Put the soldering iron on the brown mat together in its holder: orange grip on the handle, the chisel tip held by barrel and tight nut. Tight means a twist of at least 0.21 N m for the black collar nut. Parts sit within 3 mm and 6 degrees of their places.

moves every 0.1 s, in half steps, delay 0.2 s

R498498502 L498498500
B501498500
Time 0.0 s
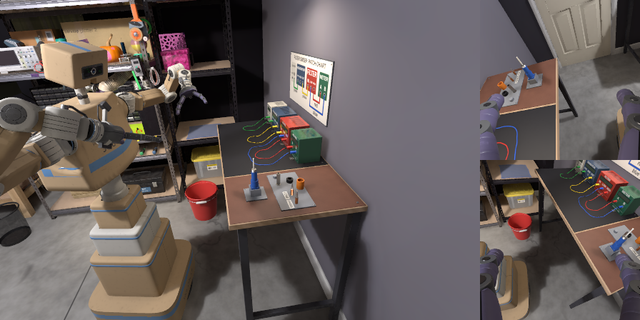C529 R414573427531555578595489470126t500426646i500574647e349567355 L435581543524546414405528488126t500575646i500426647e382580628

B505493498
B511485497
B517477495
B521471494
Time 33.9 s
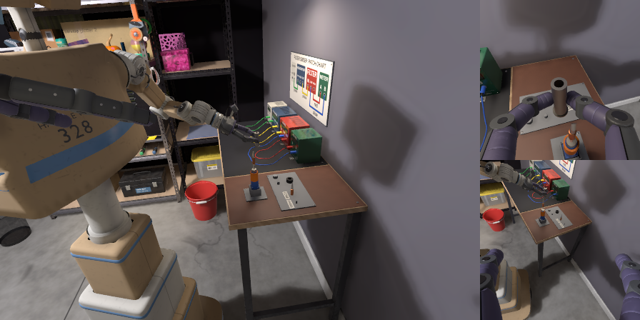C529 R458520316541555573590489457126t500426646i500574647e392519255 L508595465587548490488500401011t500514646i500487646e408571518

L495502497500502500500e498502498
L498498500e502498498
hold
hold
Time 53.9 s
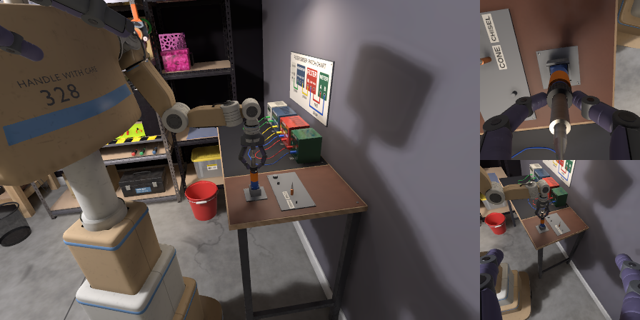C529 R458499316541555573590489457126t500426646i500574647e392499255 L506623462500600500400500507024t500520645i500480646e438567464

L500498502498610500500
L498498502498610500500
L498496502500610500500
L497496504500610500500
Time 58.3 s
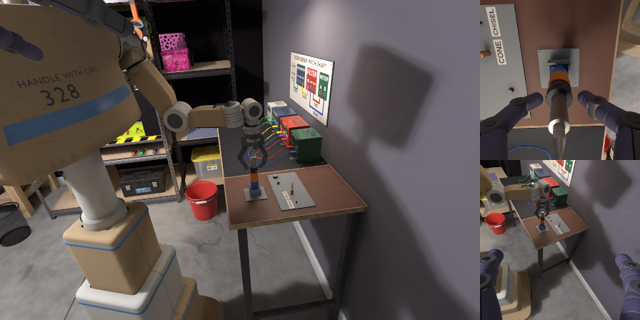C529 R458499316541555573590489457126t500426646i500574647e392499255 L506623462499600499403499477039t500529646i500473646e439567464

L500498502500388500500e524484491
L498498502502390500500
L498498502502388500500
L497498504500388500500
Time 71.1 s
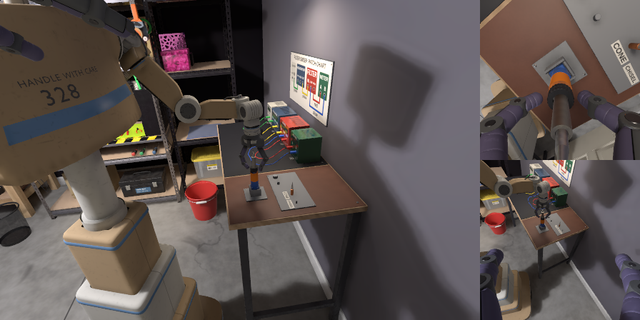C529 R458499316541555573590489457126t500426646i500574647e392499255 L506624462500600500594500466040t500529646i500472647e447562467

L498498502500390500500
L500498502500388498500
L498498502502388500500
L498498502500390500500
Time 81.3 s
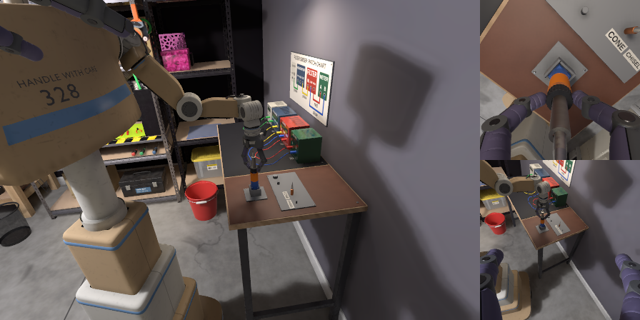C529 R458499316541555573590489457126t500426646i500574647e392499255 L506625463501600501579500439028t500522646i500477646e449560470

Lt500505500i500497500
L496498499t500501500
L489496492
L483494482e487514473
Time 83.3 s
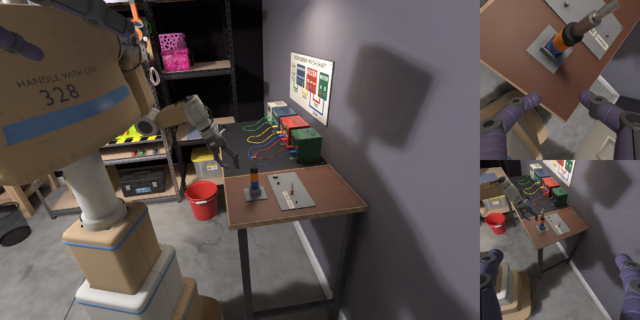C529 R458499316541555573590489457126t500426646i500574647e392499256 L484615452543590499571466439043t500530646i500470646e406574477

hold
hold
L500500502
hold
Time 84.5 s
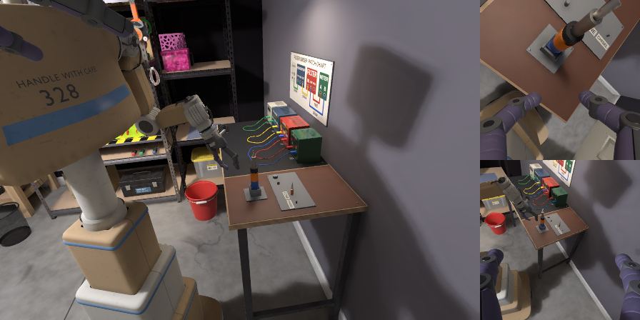C529 R458499316541555573590489457126t500426646i500574647e392499255 L484616452543590499571466439043t500530646i500470646e406574478

hold
hold
hold
hold
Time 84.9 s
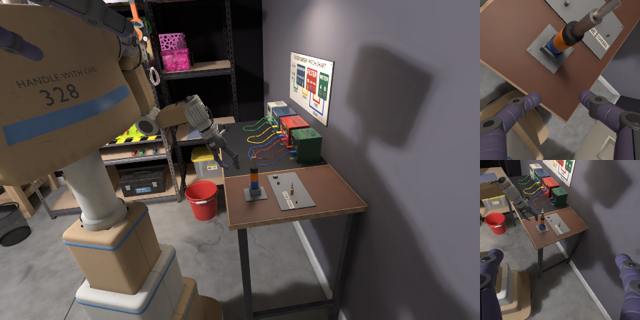C529 R458499316541555573590489457126t500426646i500574647e392499255 L484616452543590499571466439043t500530646i500470646e406574478

done
